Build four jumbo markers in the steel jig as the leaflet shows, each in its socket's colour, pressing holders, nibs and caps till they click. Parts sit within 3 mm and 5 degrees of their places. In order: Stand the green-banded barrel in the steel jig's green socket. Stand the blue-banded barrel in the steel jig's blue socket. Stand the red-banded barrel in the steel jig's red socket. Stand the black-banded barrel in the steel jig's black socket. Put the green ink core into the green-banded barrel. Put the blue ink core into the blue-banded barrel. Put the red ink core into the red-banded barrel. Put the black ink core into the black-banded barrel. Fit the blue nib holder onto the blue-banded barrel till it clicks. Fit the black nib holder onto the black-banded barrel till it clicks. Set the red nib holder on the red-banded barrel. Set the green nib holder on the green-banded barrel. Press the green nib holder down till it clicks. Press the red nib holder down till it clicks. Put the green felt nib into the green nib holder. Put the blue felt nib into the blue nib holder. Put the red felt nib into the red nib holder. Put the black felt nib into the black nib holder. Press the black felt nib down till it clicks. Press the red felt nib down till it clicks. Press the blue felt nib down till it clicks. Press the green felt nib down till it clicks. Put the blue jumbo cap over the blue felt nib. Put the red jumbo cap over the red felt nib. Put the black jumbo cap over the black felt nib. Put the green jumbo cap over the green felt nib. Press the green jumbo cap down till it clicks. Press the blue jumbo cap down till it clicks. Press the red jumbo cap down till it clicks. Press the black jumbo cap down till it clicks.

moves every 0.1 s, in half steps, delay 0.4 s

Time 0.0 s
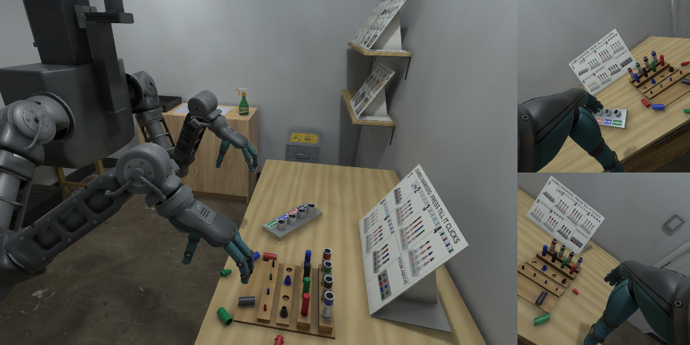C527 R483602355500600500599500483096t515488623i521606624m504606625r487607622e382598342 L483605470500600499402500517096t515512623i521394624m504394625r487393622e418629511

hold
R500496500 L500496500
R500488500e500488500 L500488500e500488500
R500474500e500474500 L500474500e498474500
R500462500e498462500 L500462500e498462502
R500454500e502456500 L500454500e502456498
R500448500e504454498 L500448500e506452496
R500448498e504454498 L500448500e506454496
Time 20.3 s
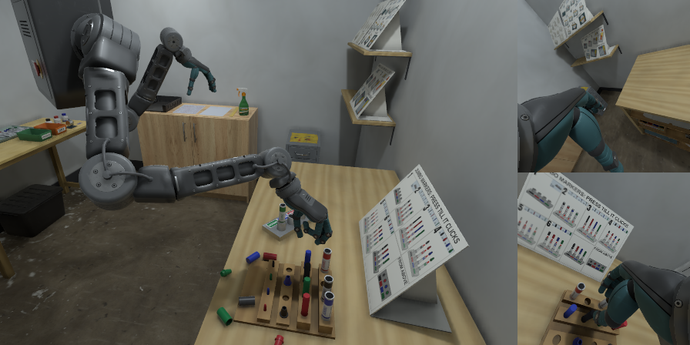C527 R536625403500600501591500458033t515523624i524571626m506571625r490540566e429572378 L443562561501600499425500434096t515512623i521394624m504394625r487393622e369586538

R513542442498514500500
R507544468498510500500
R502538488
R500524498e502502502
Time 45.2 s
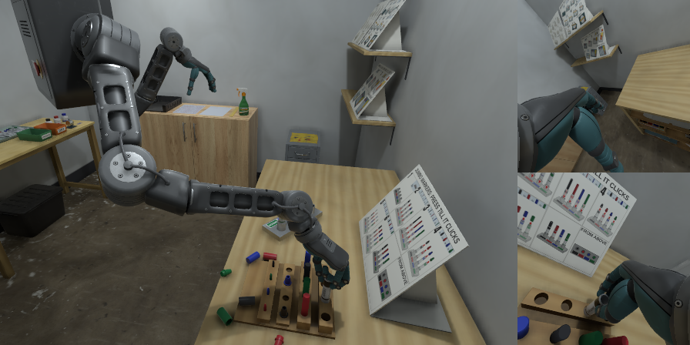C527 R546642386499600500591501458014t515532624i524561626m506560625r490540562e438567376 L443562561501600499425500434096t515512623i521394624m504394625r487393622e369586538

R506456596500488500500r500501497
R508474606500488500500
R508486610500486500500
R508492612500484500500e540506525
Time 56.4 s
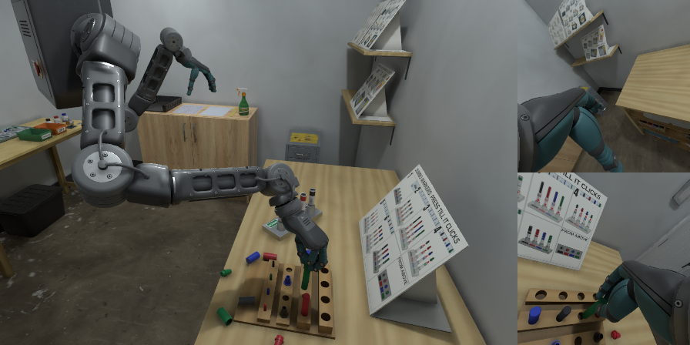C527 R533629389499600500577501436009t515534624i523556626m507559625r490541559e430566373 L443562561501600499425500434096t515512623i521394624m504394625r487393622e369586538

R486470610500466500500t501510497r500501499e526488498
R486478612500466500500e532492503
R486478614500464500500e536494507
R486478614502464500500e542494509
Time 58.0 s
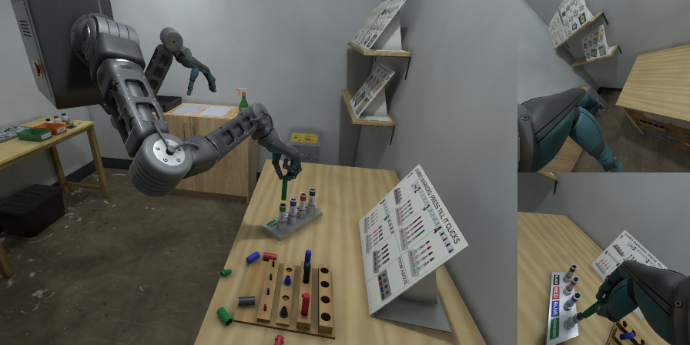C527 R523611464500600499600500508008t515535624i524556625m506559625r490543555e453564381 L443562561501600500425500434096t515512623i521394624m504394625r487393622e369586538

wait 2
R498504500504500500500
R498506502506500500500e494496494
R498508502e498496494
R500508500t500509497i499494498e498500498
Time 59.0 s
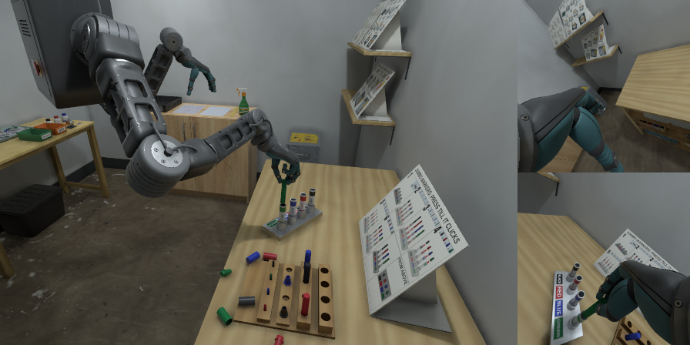C527 R522614464500600502600500508008t515535624i524556625m506559625r490543555e452564381 L443562561501600499425500434096t515512623i521394624m504394625r487393622e369586538

R500526500
R500534500
R500542500
R500548502
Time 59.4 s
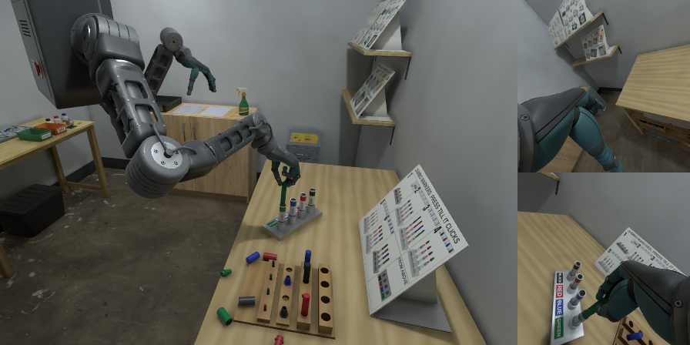C527 R522617464500600502600500508008t514534624i524555625m506559625r490543555e452565381 L443562561501600499425500434096t515512623i521394624m504394625r487393622e369586538

R500544502
R500540500
R500532500
R500524500
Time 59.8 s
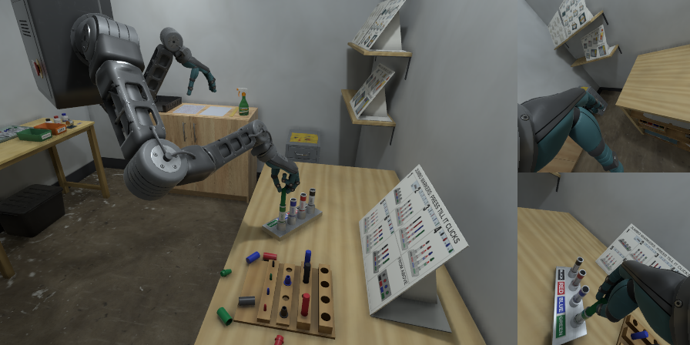C527 R522624464500600502600500508008t514534624i524555625m506559625r490543555e450567382 L443562561501600499425500434096t515512623i521394624m504394625r487393622e369586538

R500516500
R500512498
R500506500
hold
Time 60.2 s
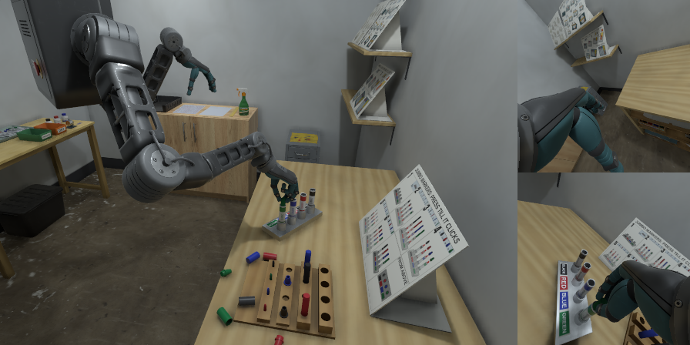C527 R522633464500600502600500508008t514534624i524555625m506559625r490543555e448571385 L443562561501600499425500434096t515512623i521394624m504394625r487393622e369586538

hold
hold
hold
Rt500505499i499497499m500497499
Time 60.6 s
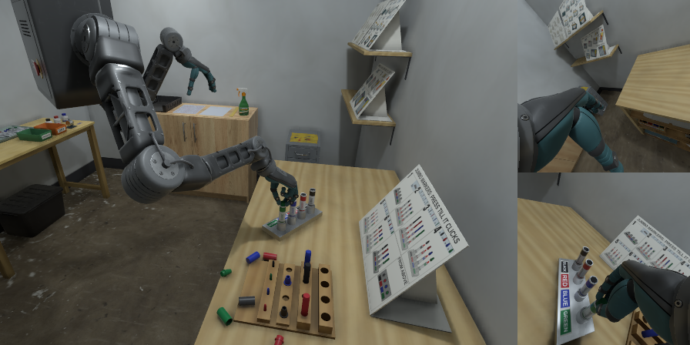C527 R522635464500600502600500508008t514534624i524555625m506559625r490543555e448571385 L443562561501600499425500434096t515512623i521394624m504394625r487393622e369586538

Rt501500500i500499500m500499500
Rt500498500i500502500m500502500
Rt500496500i500504500m500504500
Rt500492500i500513500m500510500r500499502
Ri500512500m500508500r500499505
Rt500496500i500508500m500504500r500499505
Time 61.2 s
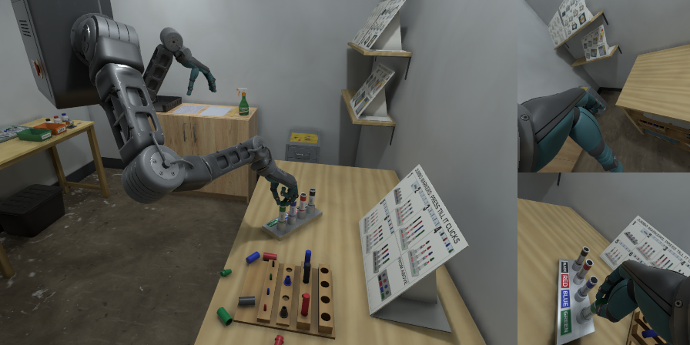C527 R522635465500600502600500508009t515533624i524555625m506559625r490543555e448571385 L443562561501600499425500434096t515512623i521394624m504394625r487393622e369586538

Rr500499505
R500486496500502500500m501500500r500499505
R504460486500510500500t501500500r500499504e506486486
R511448460500524500500r500499503
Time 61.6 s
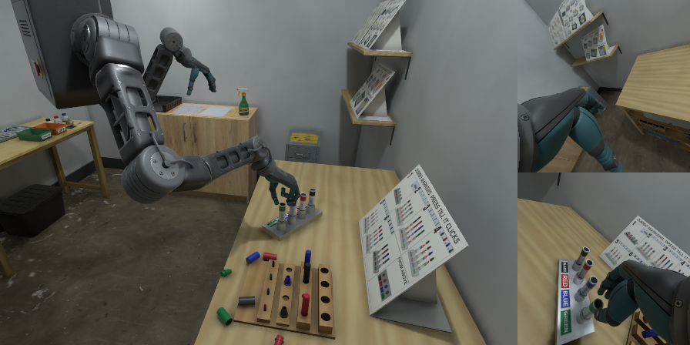C527 R522635465500600502600500508027t514526624i524567625m506569625r490542559e448571385 L443562561501600499425500434096t515512623i521394624m504394625r487393622e369586538

R521456426500538502500
R526476400498552502500
R528494390498560502500e480502492
R530506388498566502500e484510502
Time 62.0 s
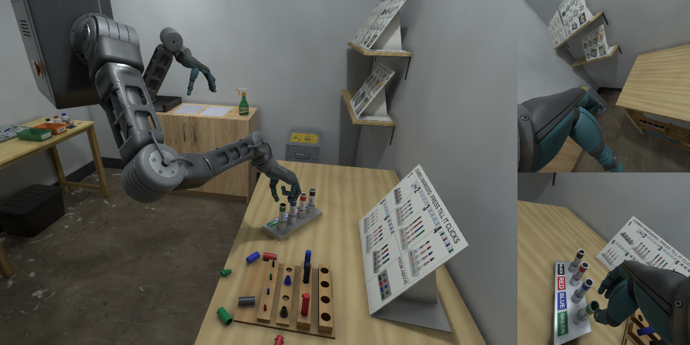C527 R523630463501600502600499503028t515525624i524568625m507569625r490541565e448570384 L443562561501600499425500434096t515512623i521394624m504394625r487393622e369586538

R530512386498566502500e488514510
R530518390498564502500e494518516
R528526396498560500500e500516518
R523538414498550500500
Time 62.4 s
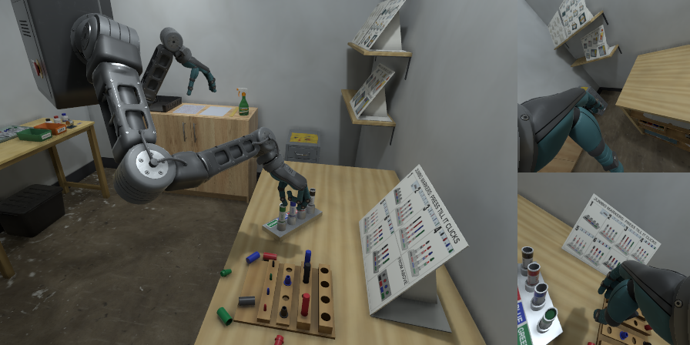C527 R529626442500600502594501466028t515525624i524568625m507569625r490540566e445569381 L443562561501600499425500434096t515512623i521394624m504394625r487393622e369586538

R517550438498538500500
R511550466498524500500
R504540488498512500500
R500524496
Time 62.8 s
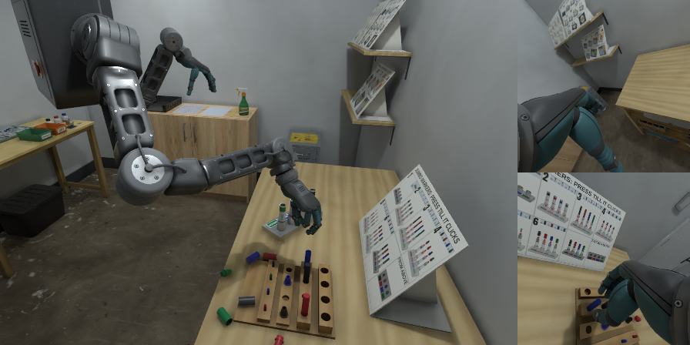C527 R535630420499600501570501428028t515525624i524568625m507569625r490540566e443572383 L443562561501600499425500434096t515512623i521394624m504394625r487393622e369586538

R500510500
R500502500500500500500
hold
hold
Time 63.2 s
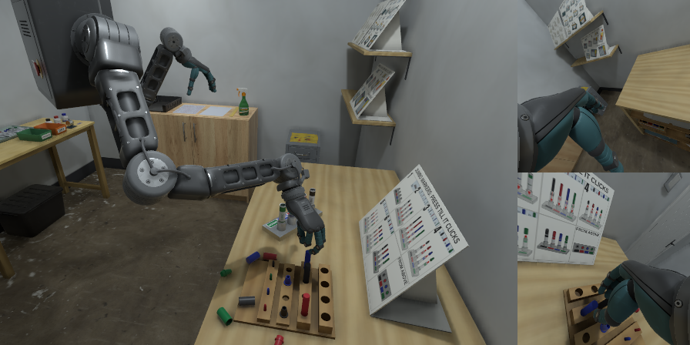C527 R537639414499600500558501419028t515525624i524568625m507569625r490540566e444575388 L443562561501600500425500434096t515512623i521394624m504394625r487393622e369586538

hold
R502506502
R504512504
R504518504500502500500
R504522502
R502520502
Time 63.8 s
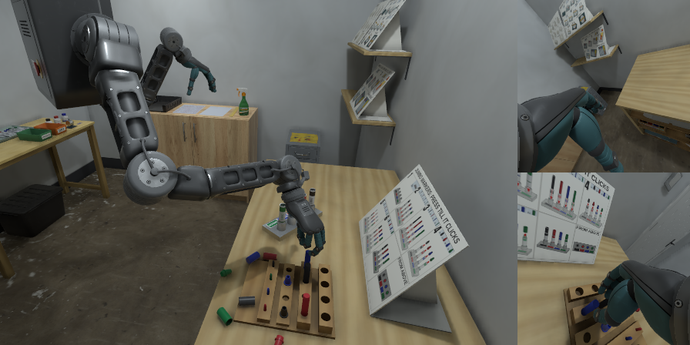C527 R537640414499600500558501419028t515525624i524568625m507569625r490540566e444576389 L443562561501600499425500434096t515512623i521394624m504394625r487393622e369586538

R500514500t500504500i500495500m500495500
R500506500
Rt500504500i500495500m500495500
Rt500504500i500495500m500495500
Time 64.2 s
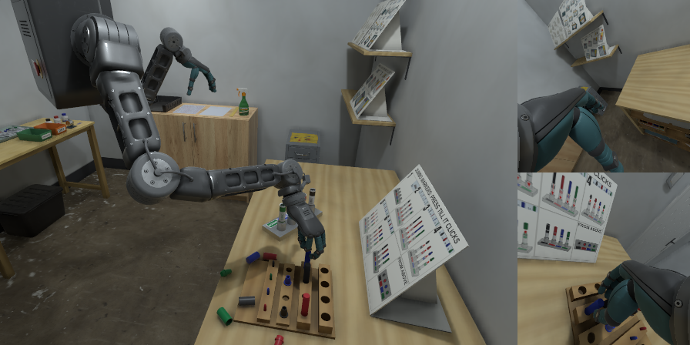C527 R538644414499600500557501418028t515525624i524568625m507569625r490540566e445577391 L443562561501600500425500434096t515512623i521394624m504394625r487393622e369586538

Ri500495500m500495500
Rt500503500i500495500m500495500
Rt500504500i500494500m500495500
Rt499499500i500494500m500497500
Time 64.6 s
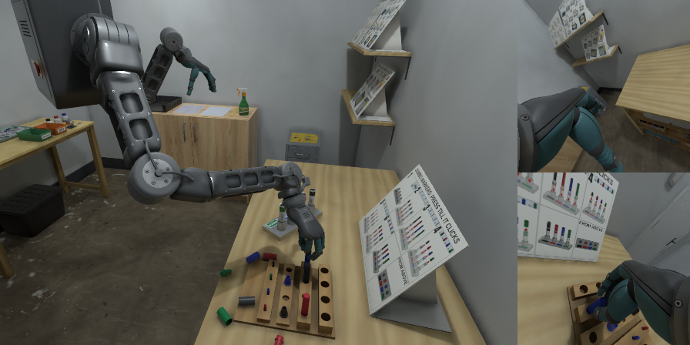C527 R538645415499600500558501418019t515529624i524563625m507563625r490540566e445577391 L443562561501600499425500434096t515512623i521394624m504394625r487393622e369586538

Rt500501500i499499500m500499500
Rt500507498i499499498m499498498
Rt501512497i499498498m499496498r500500497
Rt501513496i499495498m500495497
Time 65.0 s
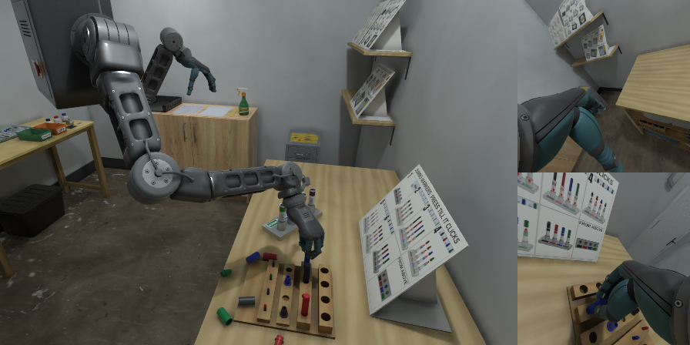C527 R538645415499600500558501418011t515532625i524557626m507558626r490540566e445577391 L443562561501600499425500434096t515512623i521394624m504394625r487393622e369586538

R500498500m500494498r500500497
R500480500t501510497i499494498r500500497
R500460500
R502444500500498500500r500500497e502484478
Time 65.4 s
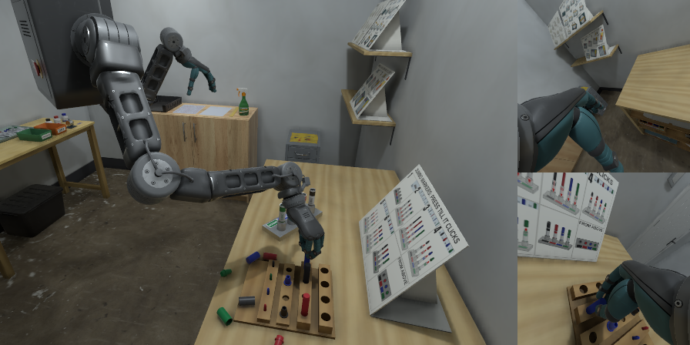C527 R538645414499600500558501418009t515534624i524557625m506558625r490540563e445577391 L443562561501600499425500434096t515512623i521394624m504394625r487393622e369586538

R500438504500494500500e504480476
R500428524500480500500m500494497r500501497e502478474
R495426550500466500500e504476474
R495432572500454500500
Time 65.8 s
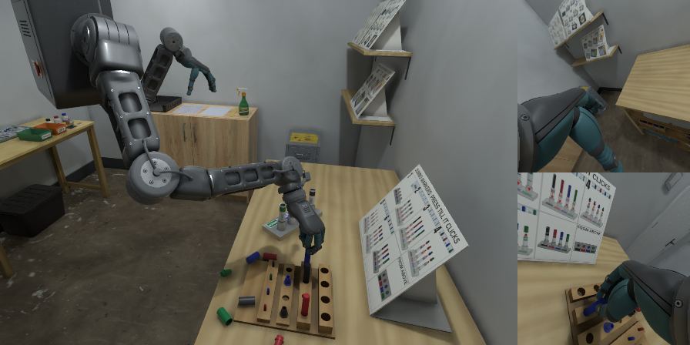C527 R538639414499600500558501418008t516534624i524556625m506557626r490540561e445576390 L443562561501600499425500434096t515512623i521394624m504394625r487393622e369586538

R493442584500446500500r500501498
R492452592500440500500
R492458594500436500500
R494460596500436500500e528472488
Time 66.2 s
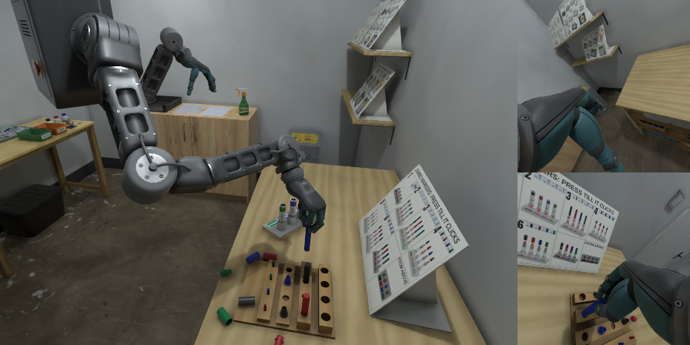C527 R537625421499600500571500429008t516533624i524556625m507557625r490541557e445572385 L443562561501600499425500434096t515512623i521394624m504394625r487393622e369586538

R494462596500436500500e534472493
R494464598502438500500e536474499
R492468600502440500500
R492476598502446500500
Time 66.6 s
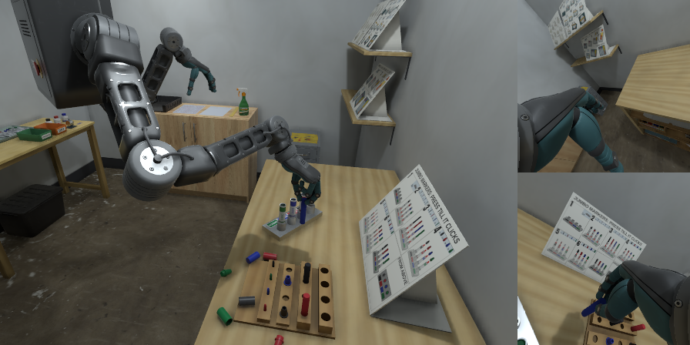C527 R535615440500600499594500466008t516533624i524556625m507557625r490542556e448567381 L443562561501600499425500434096t515512623i521394624m504394625r487393622e369586538

R494490588502452500500
R497512566502464500500
R497530542502474500500
R498536520502486500500
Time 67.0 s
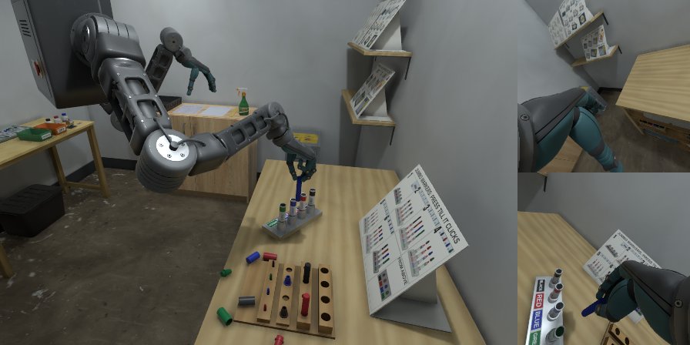C527 R533608460500600499599500510008t516533624i524556625m507557625r490542556e456562381 L443562561501600500425500434096t515512623i521394624m504394625r487393622e369586538

R500528506
R500514500500500500500
R500504500
R500500500
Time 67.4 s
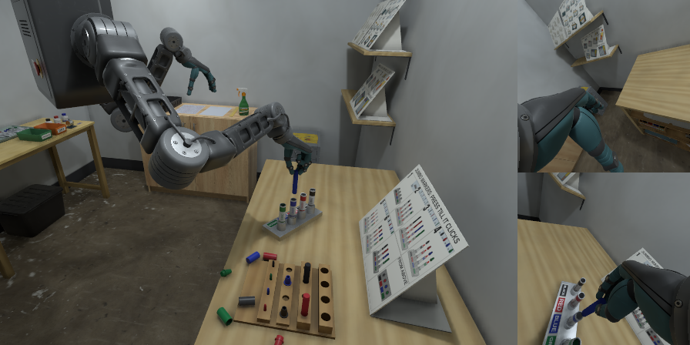C527 R532611473500600500594500534008t516533624i524556625m507557625r490542556e461562386 L443562561501600500425500434096t515512623i521394624m504394625r487393622e369586538

hold
hold
R502506502498500502500
R502514502496500504500
R502516502
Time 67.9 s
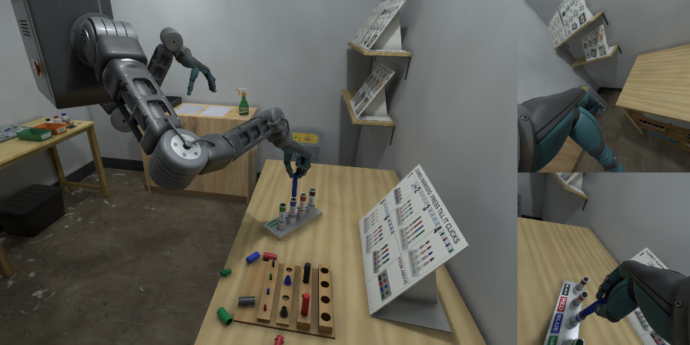C527 R532613473500600500594500534008t516533624i524556625m507557625r490542556e461563387 L443562561501600499425500434096t515512623i521394624m504394625r487393622e369586538

R500514500
R500514500
R500518500
R500526500
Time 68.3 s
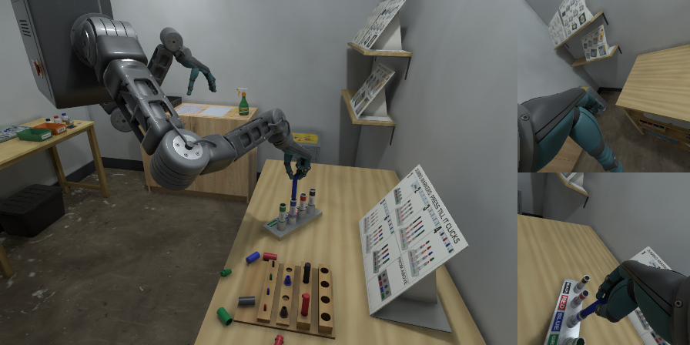C527 R533616473499600498594502534008t516533624i524556625m507557625r490542556e461564388 L443562561501600500425500434096t515512623i521394624m504394625r487393622e369586538

R500534500
R500542500
R500546500
R500546500
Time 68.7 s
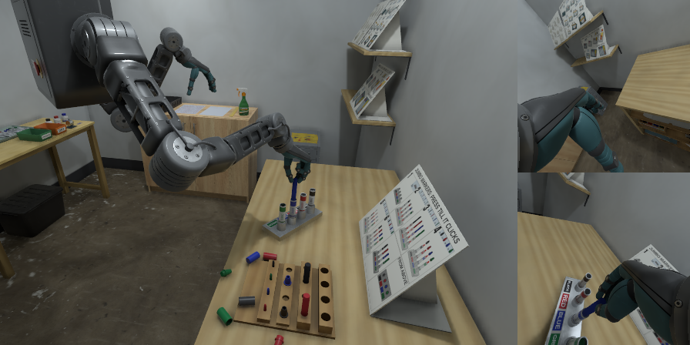C527 R533619473499600498594502535008t516533624i524556625m507557625r490542556e461565388 L443562561501600499425500434096t515512623i521394624m504394625r487393622e369586538

R500540500
R500530500
R500524500
R500520500
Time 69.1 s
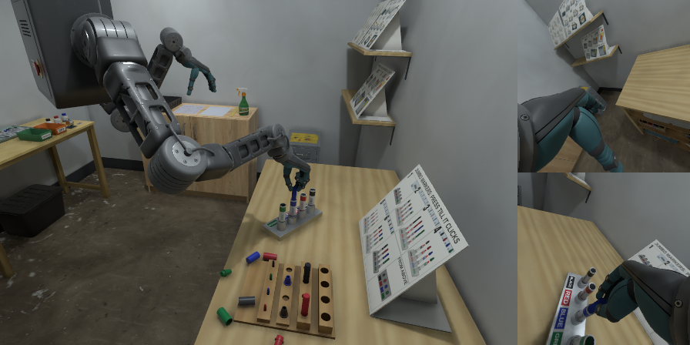C527 R533628473499600498594502535008t516533624i524556625m507557625r490542556e459568390 L443562561501600499425500434096t515512623i521394624m504394625r487393622e369586538

R500512500t500511497i499496499r500501500
hold
hold
R500500500
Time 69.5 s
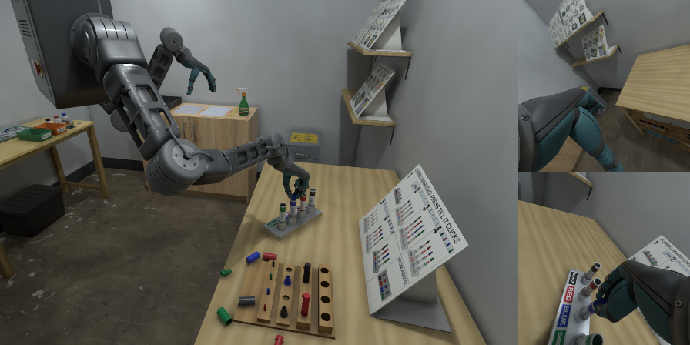C527 R533634474499600498594502535008t516533624i524556625m507557625r490542556e457570392 L443562561501600499425500434096t515512623i521394624m504394625r487393622e369586538

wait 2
Rt500505498i499498499m500497498
Rt500500499i500499500m500499500
Rt500498500i500502500m500502500
Rt500496500i500504500m500504500
Rt500491501i501512500m500511500r500499502
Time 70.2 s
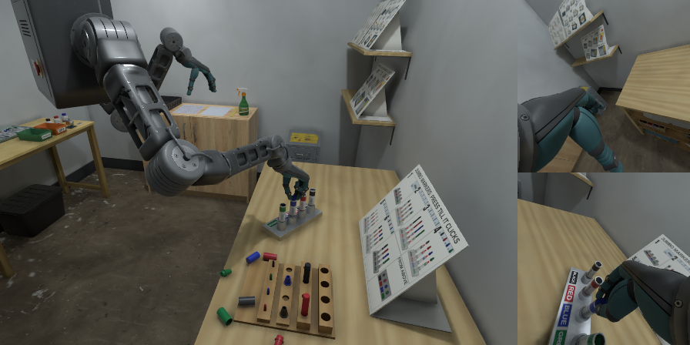C527 R532635474499600498594502535008t516534624i524556625m507558625r490543556e457571392 L443562561501600499425500434096t515512623i521394624m504394625r487393622e369586538

Rt500493500i500511500r500498506
Rt500497500i499507500m500506500r500497507
Rr500498506
Ri499500500r500499504
